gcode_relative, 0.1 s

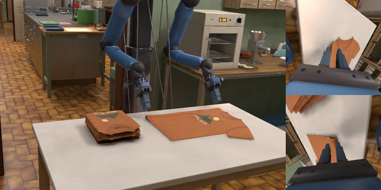R 317 -240 54, 62 -12 -78, -76 14 -63, 21. L 400 199 54, 62 -11 -78, 77 -14 63, 22. Base. Camera 1629 -1239 642, -77 57 -30, 58 81 6

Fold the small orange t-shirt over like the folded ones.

T1 G91 G1 X3.5 Y-0.3 Z4.9 A0.3 B1.2 C0.0 S24.5
T2 G91 G1 X3.5 Y-0.8 Z4.9 A0.3 B1.1 C0.0 S24.9
